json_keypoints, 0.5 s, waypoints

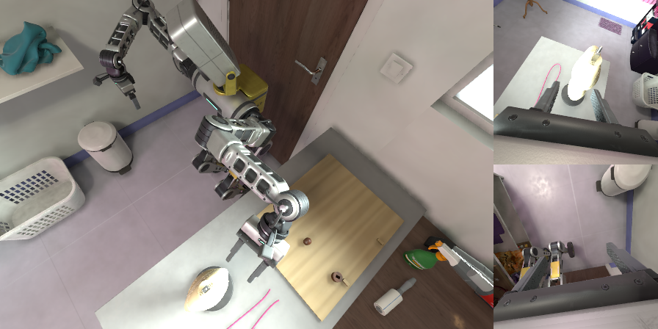R 327 -332 962, 0 0 -100, 0 -100 0, 110. L 422 533 1196, 70 10 -71, 14 -99 0, 59. Base. Camera 477 542 1827, -35 -30 -89, -75 66 8
{"right": {"points": [326.8, -332.0, 1081.9, 326.9, -266.9, 961.9, 326.9, -396.9, 961.9]}, "left": {"points": [337.8, 521.7, 1280.5, 427.5, 494.2, 1195.8, 416.6, 572.7, 1195.9]}, "base": [0.0, 0.0, 0.000]}

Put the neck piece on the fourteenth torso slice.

{"right": {"points": [327.3, -331.8, 1081.8, 327.3, -266.7, 961.8, 327.3, -396.7, 961.8]}, "left": {"points": [269.7, 562.3, 1191.8, 360.1, 585.3, 1106.7, 309.8, 646.4, 1106.5]}, "base": [0.3, 0.0, 0.000]}
